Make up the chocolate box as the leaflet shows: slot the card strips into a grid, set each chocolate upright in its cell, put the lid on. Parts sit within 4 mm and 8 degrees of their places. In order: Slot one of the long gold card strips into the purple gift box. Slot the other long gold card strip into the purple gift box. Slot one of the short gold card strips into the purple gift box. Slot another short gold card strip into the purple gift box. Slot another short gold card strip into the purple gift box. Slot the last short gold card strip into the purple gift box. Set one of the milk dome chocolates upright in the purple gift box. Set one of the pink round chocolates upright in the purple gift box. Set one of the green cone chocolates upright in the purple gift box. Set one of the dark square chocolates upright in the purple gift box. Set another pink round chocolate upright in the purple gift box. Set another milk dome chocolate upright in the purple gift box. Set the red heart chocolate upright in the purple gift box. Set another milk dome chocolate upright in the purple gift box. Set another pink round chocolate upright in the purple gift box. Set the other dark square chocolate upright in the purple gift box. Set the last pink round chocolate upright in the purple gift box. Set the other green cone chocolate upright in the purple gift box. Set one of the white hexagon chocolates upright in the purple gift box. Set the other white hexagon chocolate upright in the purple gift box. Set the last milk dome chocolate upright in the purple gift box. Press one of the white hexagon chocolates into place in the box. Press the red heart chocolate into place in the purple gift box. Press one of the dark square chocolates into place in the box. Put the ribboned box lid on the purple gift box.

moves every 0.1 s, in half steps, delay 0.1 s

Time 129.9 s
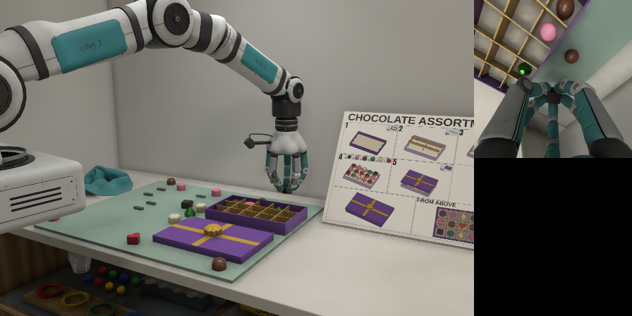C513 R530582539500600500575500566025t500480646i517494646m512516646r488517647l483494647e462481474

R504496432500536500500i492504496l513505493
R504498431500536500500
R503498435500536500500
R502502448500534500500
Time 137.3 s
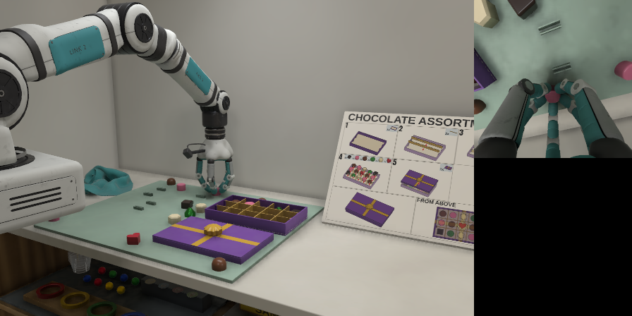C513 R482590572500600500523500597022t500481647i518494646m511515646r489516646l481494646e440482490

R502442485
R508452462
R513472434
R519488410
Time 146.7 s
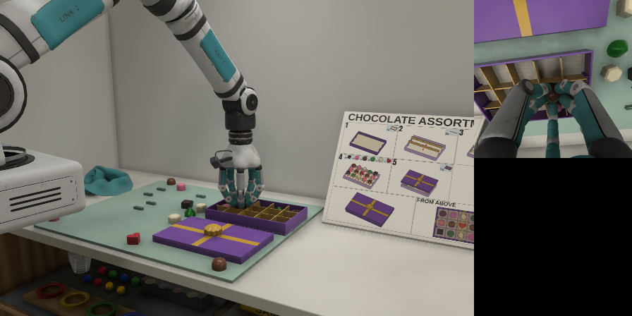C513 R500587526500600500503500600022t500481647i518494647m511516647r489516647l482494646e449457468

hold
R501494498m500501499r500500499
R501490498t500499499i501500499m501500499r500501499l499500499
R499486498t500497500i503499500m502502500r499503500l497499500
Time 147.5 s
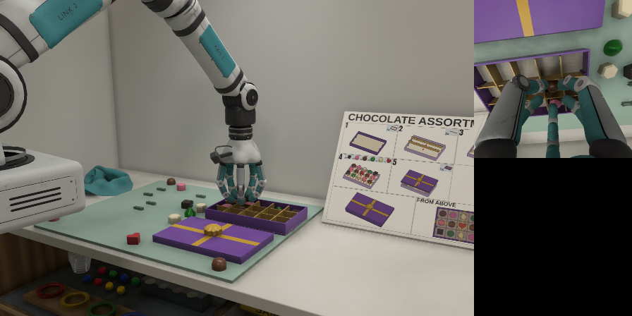C513 R500584526500600500503500600042t500470647i528491647m517523647r483524647l472491647e448455468

Rt500497500l497499500
Ri501499500
R499496496
R494490491
R482484486t500502500i497501500m498498500r501498500l502501500
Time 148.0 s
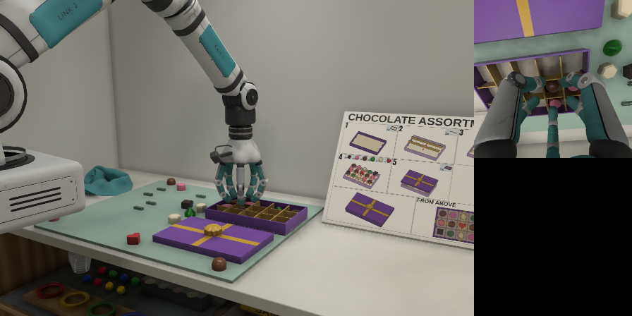C513 R500584526500600500503500600050t500467647i531490647m519527647r481527647l469490647e448454467

R459486472500498500500t500503499i496502499m497496499r502496499l504501499
R434494456t500506498i491503497m494492497r505492497l508503497
R416498442500496500500t500501500i499500500m499499500r501499500l501500500
R408498438500494500500m501502501
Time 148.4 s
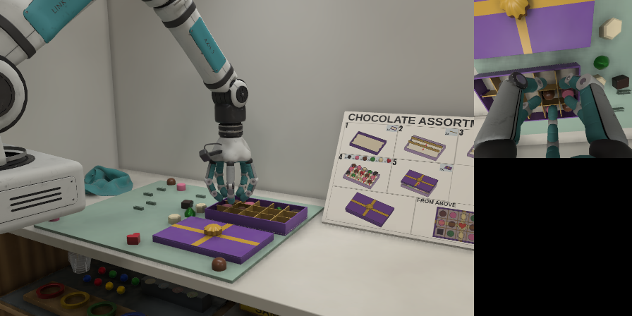C513 R489582519500600500502500600039t500472645i526492645m515521646r484522645l474492645e441446463

R406498437500494500500
R406498437500494500500
R405498435500492500500
R405498435498492501500
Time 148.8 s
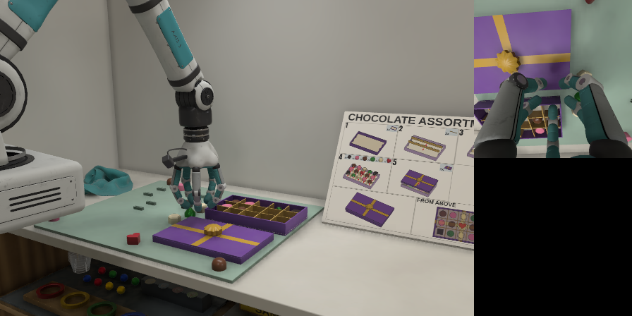C513 R472582507501600501498499600043t500470646i528491647m517524647r483524647l472491646e434438457

R405498435499494502500
R406500437501494502500
R413500441
R424498448
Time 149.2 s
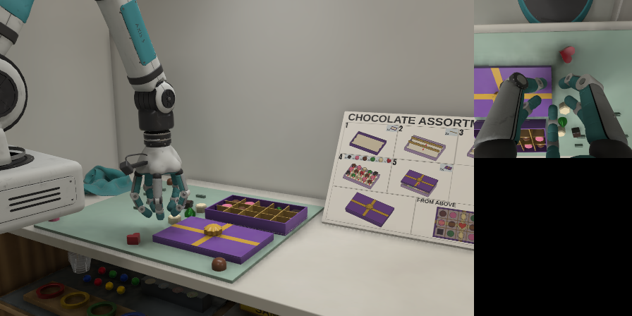C513 R449582492501600501493499600044t500470646i528491647m517524647r482524647l472491646e422430448

R449500464499498502500
R473502478
R491502490
R499500496500500500500
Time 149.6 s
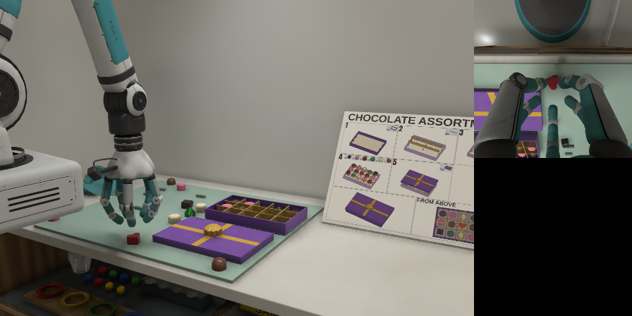C513 R440582485500600500492500600044t500470646i528491647m517524647r482524647l472491646e418428446

hold
hold
R499506498
R501518498
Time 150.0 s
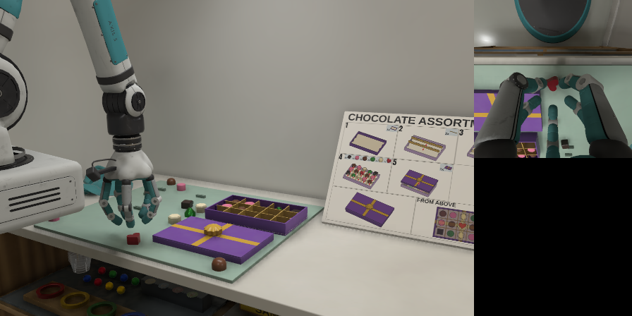C513 R440583485500600500492500600044t500470646i528491647m517524647r482524647l472491646e419428447

R501534498
R501544498t500501500i498501500m499498500r501499500l501501500
R499538498t500505500i495502500m497495500r503496500l504502500
R499524498
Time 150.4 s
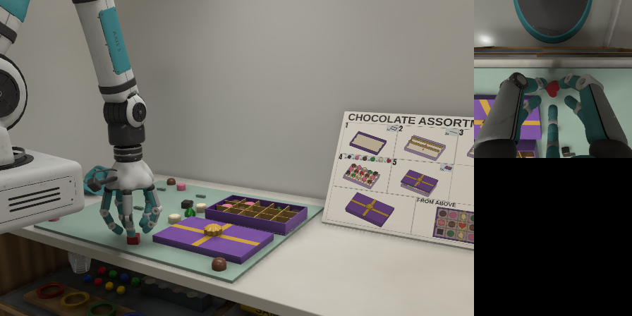C513 R440590485500600500492500600042t500471646i527491647m517524647r483524647l472491646e423433454

Rt500505500i495502500m497495500r503496500l505501500
R501502496t500505500i495502500m497495500r503496500l505501500
Rt500504500i495502500m496495500r503496500l505501500
Rt500505500i494502500m496495499r503496500l505502500
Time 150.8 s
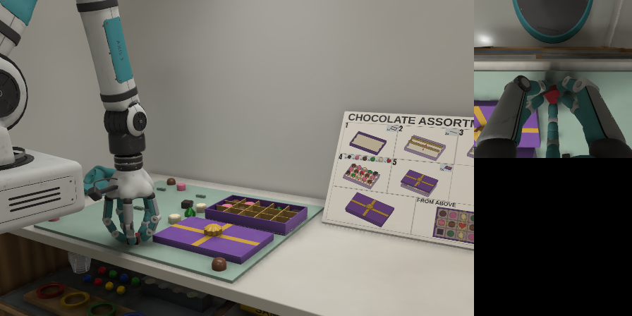C513 R440593485500600500492500600029t500478646i521493647m513518647r486519647l478493647e424434456

Rt500505500i499500499m496495499r500500499l505502500
Rt500505500m497495500r500500499l505502500
Rt500499500m497496500l501500500
Rt500502499i493502498m498497498r504495498l505501498
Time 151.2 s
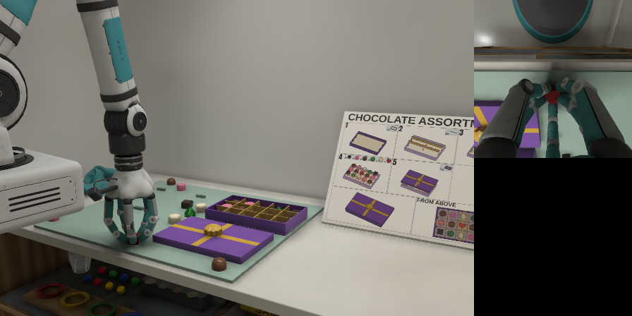C513 R440593485500600500492500600023t500481647i521493647m510513647r486519647l481494647e424434456

R499498498t500506497i489504496m495493495r507491496l509502495
R499488498t500509495i487505494m494492493r508490494l512504493
R501476498t500508496r507490495
R504458499i488504494m494492494
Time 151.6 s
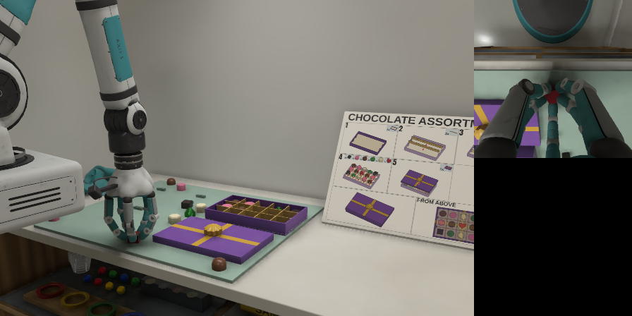C513 R440591486500600500492500600020t500482646i519494647m509512646r487517647l482495647e423433455

R511444503500502500500l511503494
R535454513500508500500
R559474527501516502500
R583490539501530502500
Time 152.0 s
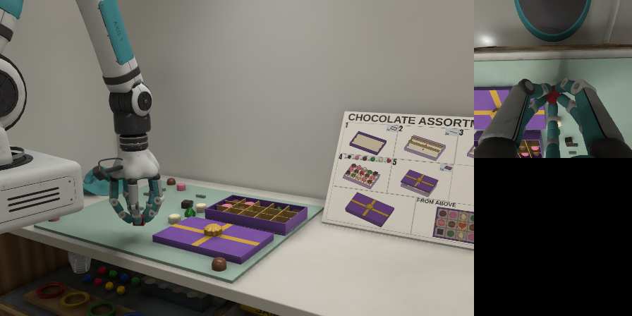C513 R447581489500600500498500600020t500482646i519494647m509513646r487517647l482495647e421429447

R596496546500542500500
R602498549499554498500
R602498549499564498500
R602498549500570500500
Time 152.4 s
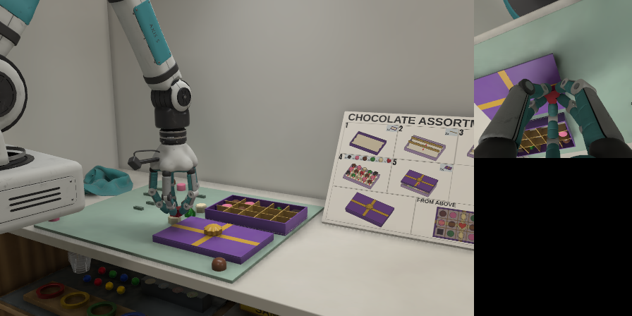C513 R465581498500600500529500596020t500482646i519494647m509513646r487517647l482495647e429433452

R600500547502572499500
R600498547501572498500
R602498547499568498500
R602498549499556498500
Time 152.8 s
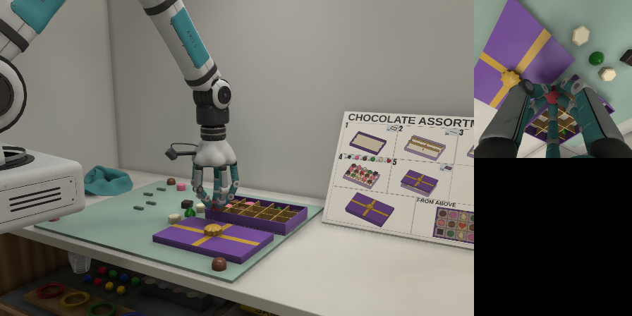C513 R489581511500600500578500563020t500482646i519494647m509513646r487517647l482495647e442444459

R598500548502546499500
R584504541502532499500r507490494l511502494
R566508530501520498500
R540510518501510498500
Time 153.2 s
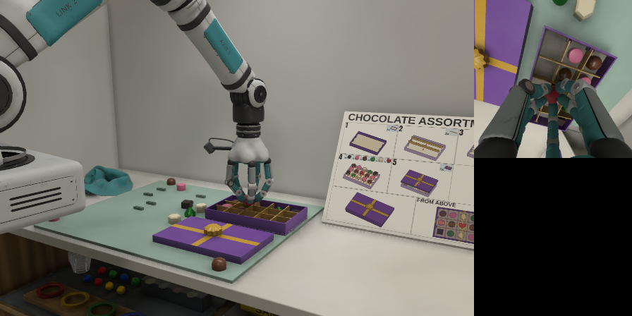C513 R507582520500600500591501541020t500482646i519494647m509513646r487517647l482494646e451455465

R518510505
hold
R499500498
hold
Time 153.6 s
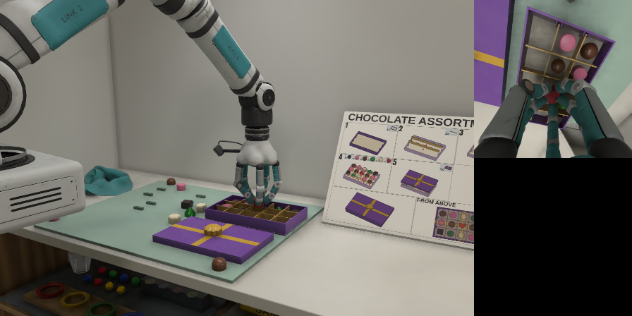C513 R510584521500600500592500540020t500482646i519494647m509512646r487517647l482494646e453457465

hold
R500500500
R500504500
R498510501
R498512499i489503495m494491494
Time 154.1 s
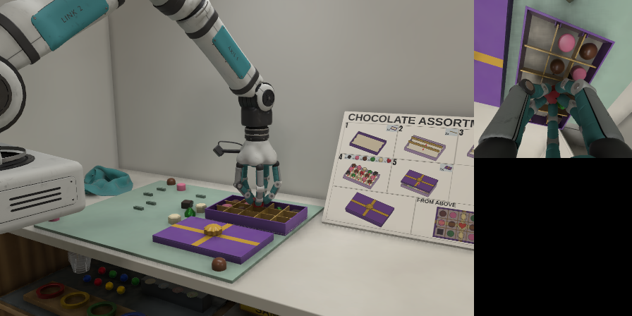C513 R510585522500600500592500540020t500482646i519494647m509512646r487517647l482494646e453458466

R499510498
R501506498
hold
Rt500505497i492503496m496494496r505492496l509501496
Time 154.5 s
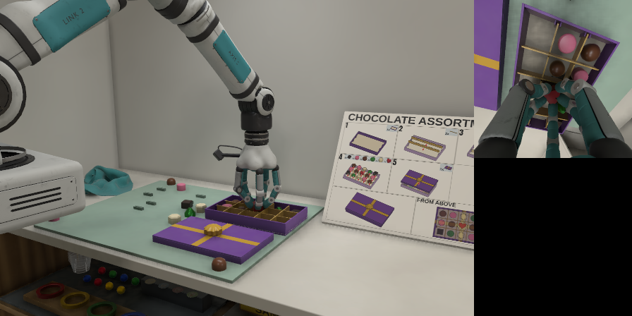C513 R510587522500600500592500540020t500482646i519493647m509512646r487517646l482494646e454459466

Rt500502499i497501499m498498499r502497499l503500499
Rt500499500i501500500m500501500r500501500l499500500
R499496496r500501500
R499494496m501501500
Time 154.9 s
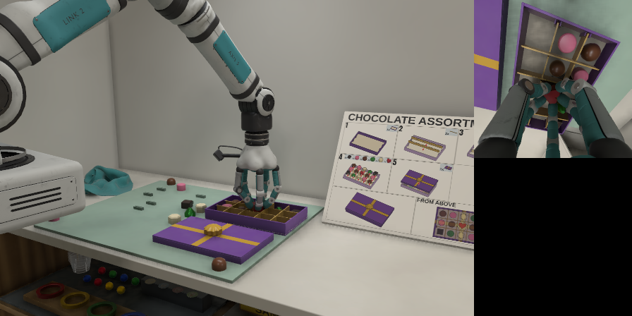C513 R510587522500600500592500540022t500481647i520493647m510513647r487518647l481494647e454459466

R499490498t500499500i501500500r500501500l499500500
R499488498t500497500i503499500m502502500r498502500l497499500
R499486498t500493499i506498499m505507499r496506499l494498499
R499486498t500491500i508497500m507510500r494507500l491497500
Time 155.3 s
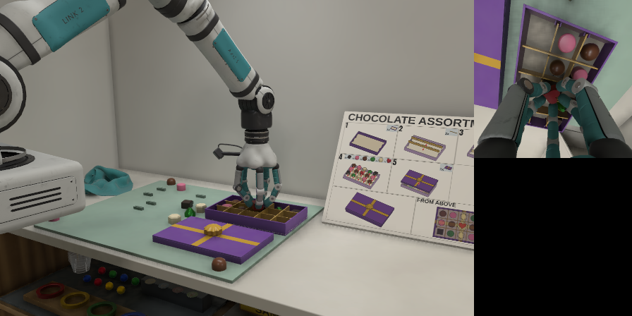C513 R510585522500600500592500540027t500478647i522492647m511515646r486520647l479493647e453458466

R499490498t500490500i509497500m507511500r494508500l491497500
Ri506498500m505507501r497504500
hold
Ri501500500r500499500
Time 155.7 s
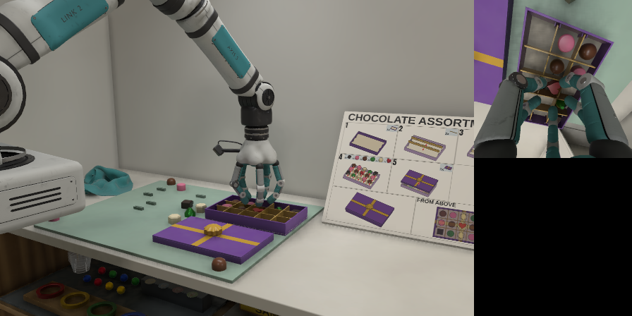C513 R510584522500600500592500540049t500468646i531490647m518526647r480527647l470491647e453457466

R499498496m501501500
R497492490
R494484477500498500500t500501500i498501500m499498500r501499500l502500500
R484486450500492500500t500505500i495502500m497496500r503496500l505501500
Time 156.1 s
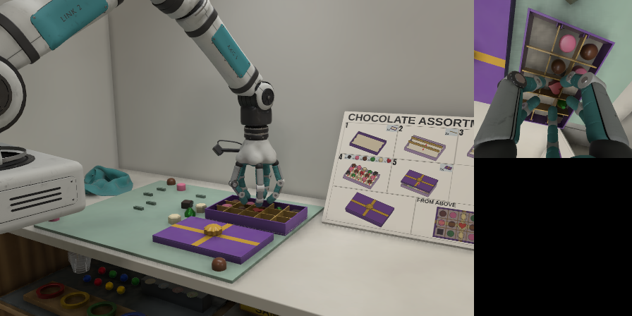C513 R509583520500600500592500540049t500467646i531490647m519526647r480526647l469490647e452455464

R473494422500486500500i495502500m497496500r503496500
R467498403500480500500t500502500i498501500m499499500r502498500l501500500
R465498394500474500500t500503499i494502498m496495498r504496498l506502498
R464498392500468500500t500501500i498500500m499499500r501499500l501501500
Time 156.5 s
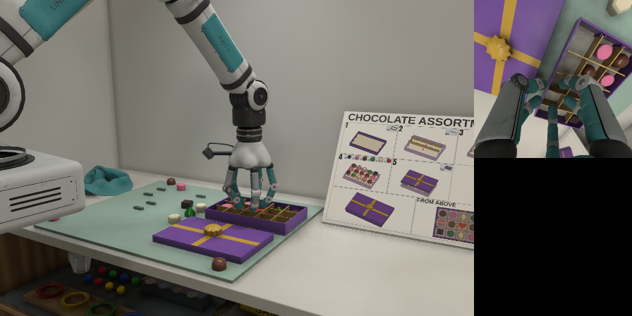C513 R503582501500600501585499553040t500472646i527492647m516522646r483523646l474491646e449446455

R464498392498464501500t500502500i497501499m498498499r502498499l503501499
R464498390498462501500t500504499i494502498m496495498r504495498l506502498
R464498390498462501500t500500501i501500500m501501500r500500501l499500500
R462498392500464500500t500499501m502502501l498499501
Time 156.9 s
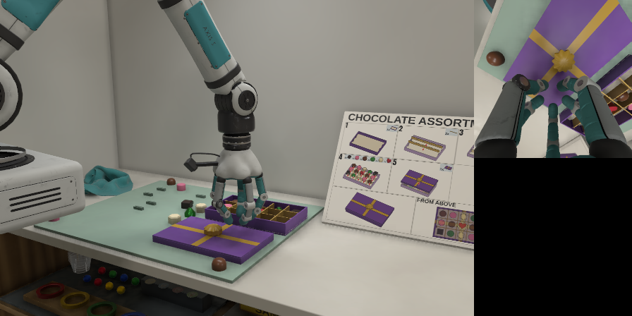C513 R496582478500600500567499574032t500475646i522493645m513519645r486519645l478493645e445437444

R463500394500470500500
R466500399498478501500l498499501
R471498410498484501500r499501500
R479500439498490501500
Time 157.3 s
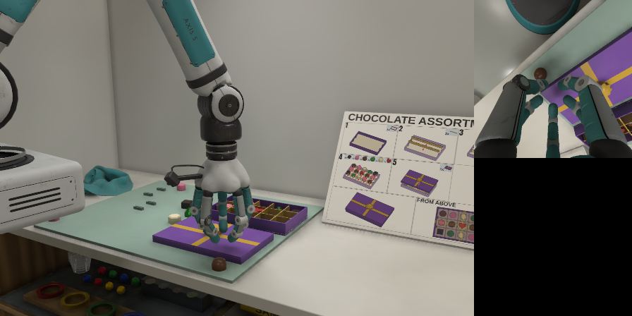C513 R489582457500600501553499585037t500473647i525492646m516522646r485522647l475492646e441432434

R489502468
R494502487498498501500
hold
hold
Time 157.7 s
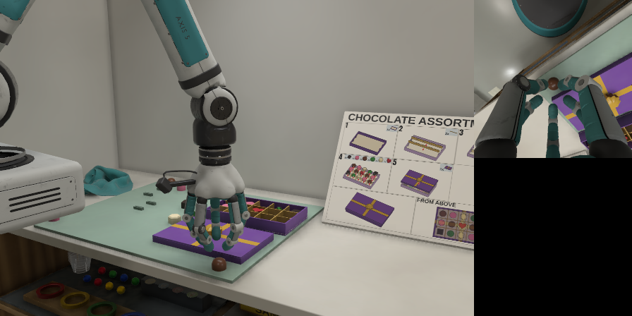C513 R487582452500600500551500586038t500473647i525492646m516522646r484522647l474492646e440432432

hold
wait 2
R500500500
hold
hold
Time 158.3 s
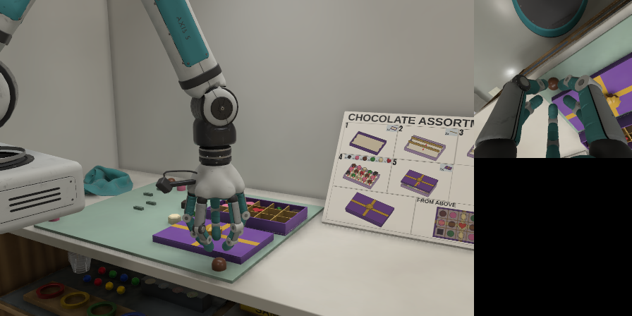C513 R487583453500600500551500586038t500473647i525492646m516522646r484522647l474492646e440432432

hold
R499502498
R500508500
R500520500
R500532500
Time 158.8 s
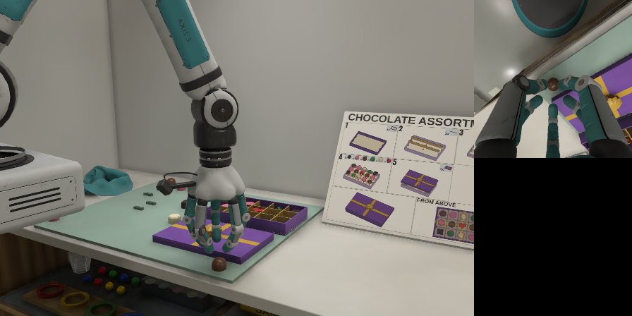C513 R488585453500600500551500586038t500473647i525492646m516522646r484522647l474492646e442433433

R499536498
R499534498
R499524498
R499514498
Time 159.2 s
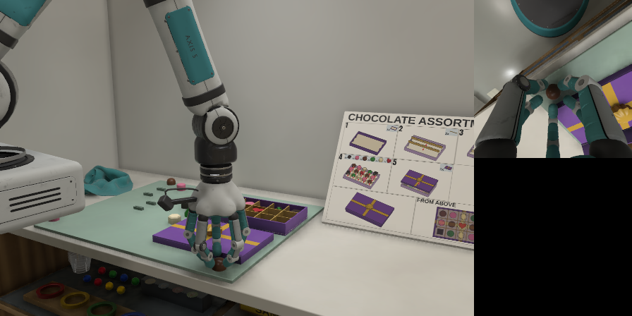C513 R488592453500600500551500586038t500473647i525492646m516522646r484522647l474492646e447436435

R497506497
R495504495t500502500i499500500m499499500r501498500l501501500
Rt500506500i496501500m497496500r503496500l504502500
Rr503496500
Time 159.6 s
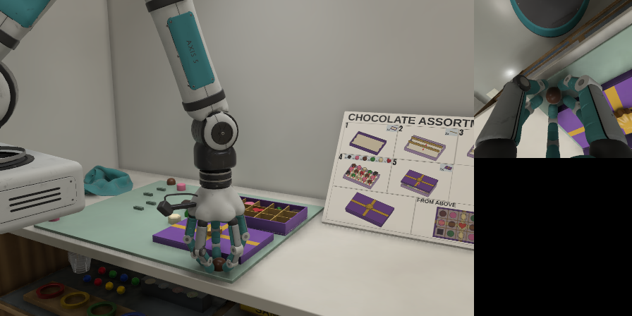C513 R487593452500600500551500586036t500474647i525492646m516521646r484521647l475492647e449438436

Rt500506499i496501500m497496500r503495499l505501500
Rt500506499i496501500m497496500r503495499l505501500
Rt500505500i496501500m497496500r503496500l505501500
Rt500499500i496501500m500500499r500501500l505502500
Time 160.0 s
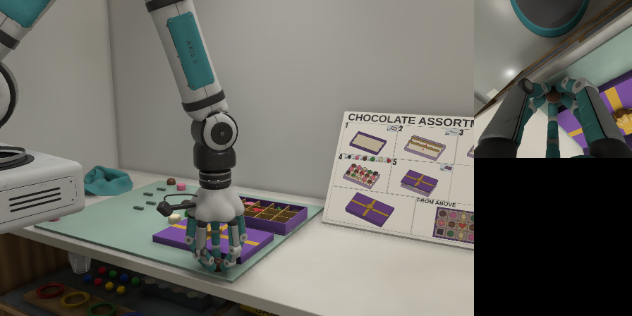C513 R487593452500600500551500586025t500481647i520493646m513517647r487517647l481494647e449438436

Ri496502500m500500499r500500499l500500499
Rt500505497i497501498m496495497r504495497l504501497
Rt500509497i492503496m493491496r507491496l509503495
Ri493502496r506492496
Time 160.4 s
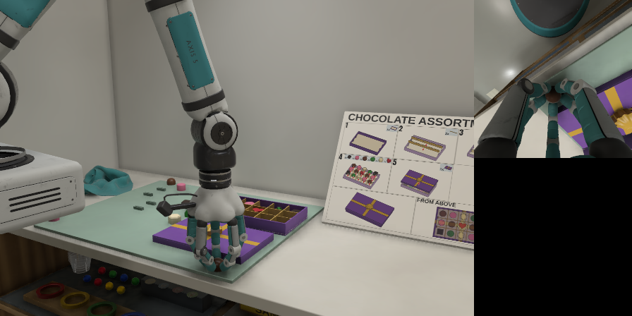C513 R487593452500600500551500586024t500481646i519494647m512517646r488517647l481494646e449438436

R499498498
R499492498i492503496m494491495r506491495l509503496
R499480498
R499460498t500508496
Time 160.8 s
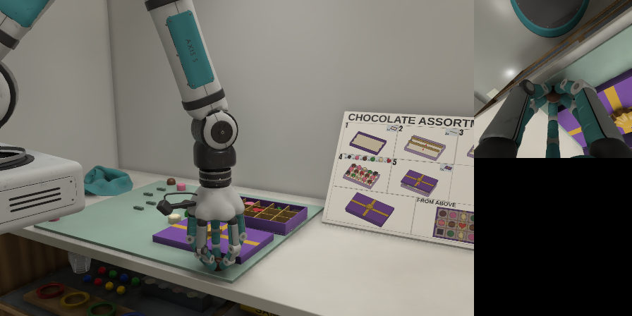C513 R487592452500600500551500586023t500482647i518494646m512516647r488516647l482494646e448437435

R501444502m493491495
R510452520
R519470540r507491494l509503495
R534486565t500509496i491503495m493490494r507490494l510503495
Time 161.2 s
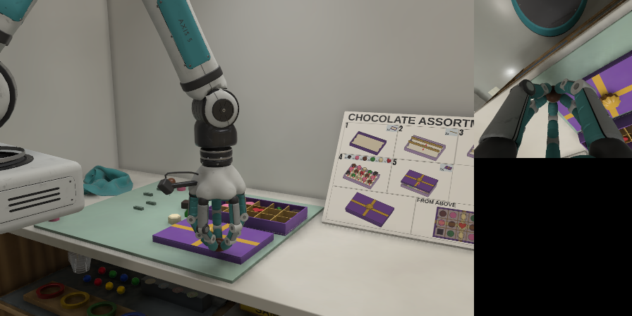C513 R489582457500600500551500586022t500482647i518494646m512516647r488516647l482494646e441433434

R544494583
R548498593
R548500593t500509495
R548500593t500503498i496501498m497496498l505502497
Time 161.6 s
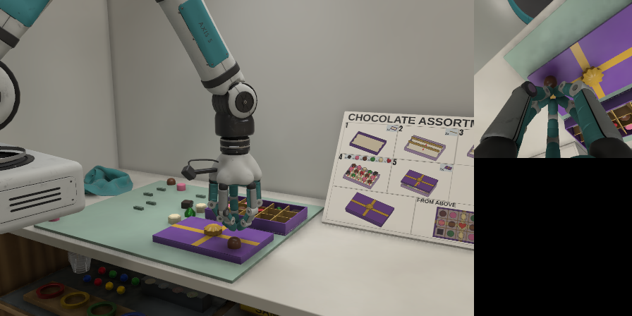C513 R499582476500600499551501586006t500489644i512496643m507509643r493509643l489496643e446438443

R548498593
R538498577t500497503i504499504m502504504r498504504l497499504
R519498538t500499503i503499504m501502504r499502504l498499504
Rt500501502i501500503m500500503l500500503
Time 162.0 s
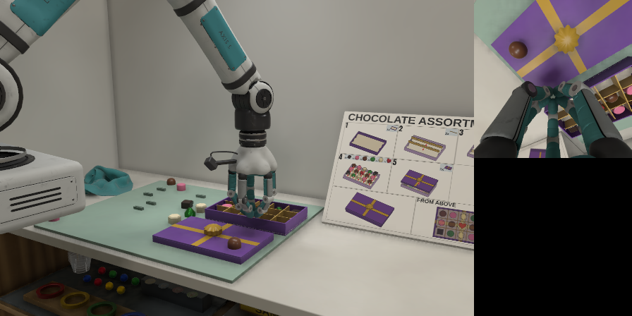C513 R506582491500600499551501586010t500487645i513496645m508511645r492511645l487496645e450444450

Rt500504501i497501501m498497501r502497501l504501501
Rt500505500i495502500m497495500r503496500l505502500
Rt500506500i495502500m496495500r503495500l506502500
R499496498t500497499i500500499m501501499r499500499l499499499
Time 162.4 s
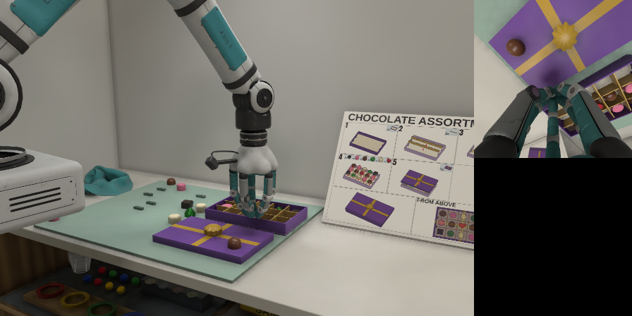C513 R506582491500600500551500586006t500490648i513496648m507509648r493510648l489497648e450444451

R499490498t500492499i503499499m503505498r497504499l495498498
R499484498t500488500i507498499m505507498r495506499l492497498
R499482498t500489500i509497500m506509500r494508500l490497500
R499484498t500490499i511496500m507510500r493509500l489496500
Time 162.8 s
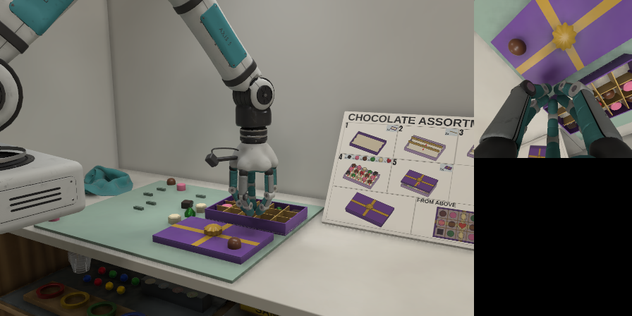C513 R507580491500600500551500586019t500481647i516495647m510513646r490514647l484495646e449444450

R499490498t500491499i511496500m507509500r494509500l489496500
hold
hold
hold
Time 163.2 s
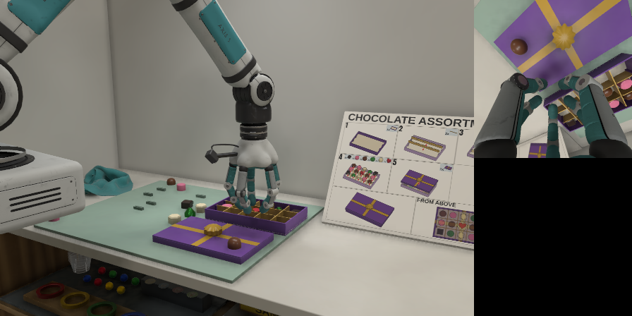C513 R507578491500600500551500586041t500471646i528491647m517523646r483523647l472491646e449443449

Rr499501500
hold
R497498497
R493498489500496500500
R486498473500490500500t500502500i498501500m499499500r502498500l502501500
R475498445502478499500i497501499r502497499l503501499
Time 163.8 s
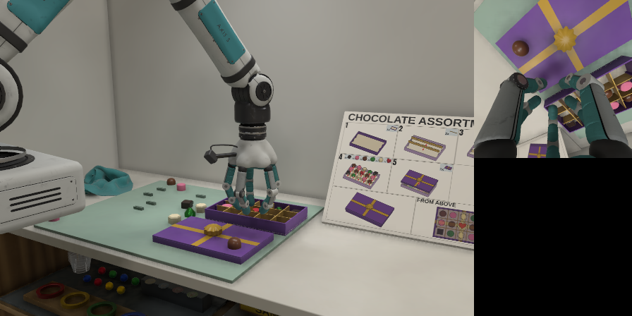C513 R506578490500600500549500587043t500470646i529491647m518524646r482524647l471491647e448442449

R462498423502470499500t500500501i499500500m500501500r500499500l501500500
R456500415500466500500t500499500m500501500r500499500
R460502422498470501500t500504498i495502498m497496498r503496498l504501498
R473504445498480501500t500502499i499501500m499499500r501500500l501501500
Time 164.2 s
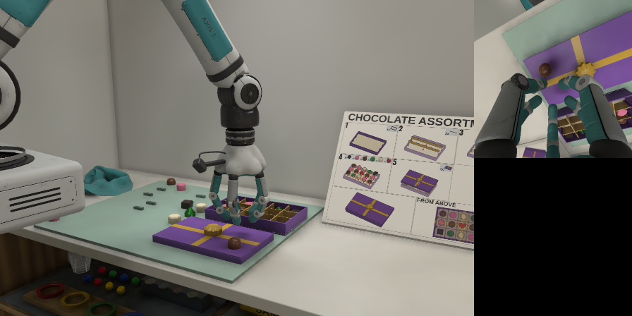C513 R497578472500600500527499596039t500472646i526491646m517523646r484521646l473491646e443435440

R484504473500488500500i498501499m499499499r501499499l502501499
R493504489t500503499i495502498m497496498r503496498l505502498
Rt500506497i491503496m495493496r506492496l509503496
Rt500506498m496494497r505493497
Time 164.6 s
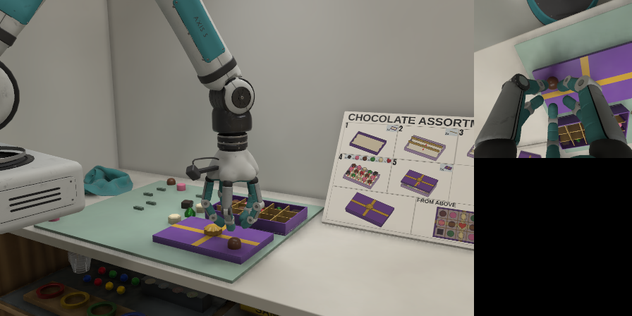C513 R495579469500600501522499598029t500476644i521494644m513519644r488517644l479493644e443435439

Rt500496502i506498503m503504503r496505503l495498503
R499500498i508497504m504505504r495507504
R501508498t500495502
R501520498
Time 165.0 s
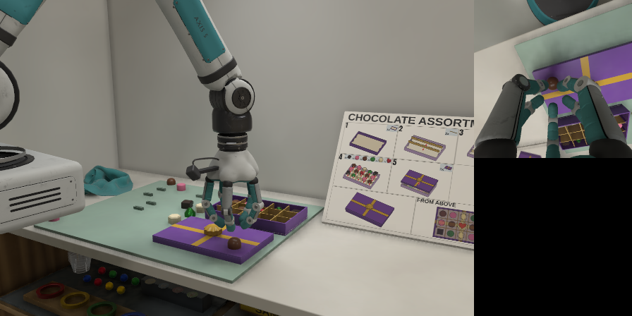C513 R496580469500600500522500598036t500473646i525492646m515521646r485521646l475492646e443435439

R499536498
R499542498t500502500i498501500m499499500r501498500l502501500
R498536499t500504500i496501500m497497500r503496500l505502500
R499520498500500500500t500504500i495501500m497496500r503496500
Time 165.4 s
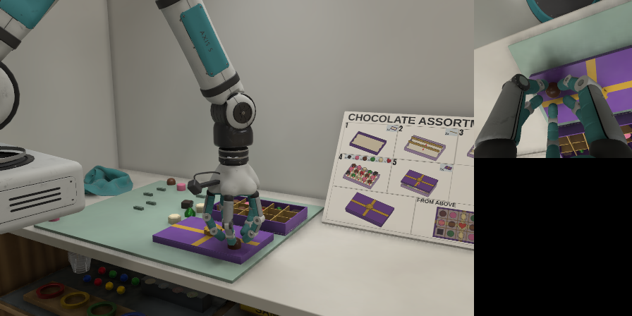C513 R496588469500600500522500598034t500475646i524492647m515520646r486520647l476492647e448439442

R499506498t500504500i495501500r503496500l505502500
Rt500504500i495502500m497496500r503496500l505502500
R498500499t500504500i495502500m497496500r503496500l505502500
Rt500504500i500501500m497496500r500499500l503501500
